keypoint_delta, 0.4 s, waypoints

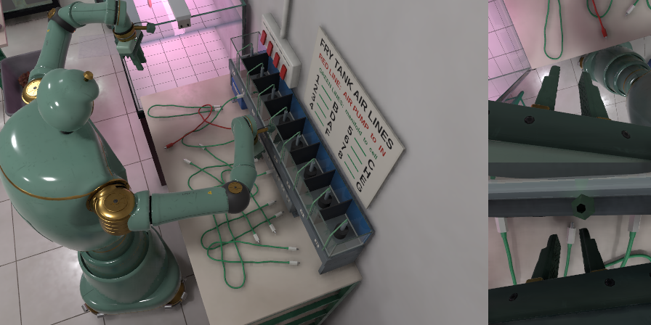R 64 1286 841, 23 96 16, 53 2 -85, 26. L -340 1029 1036, 18 98 -3, -14 0 -99, 26. Base. Camera 1351, 1 85 53, 100 -2 0

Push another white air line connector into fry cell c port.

R468536502562481501539481490 L500500500 B500500500
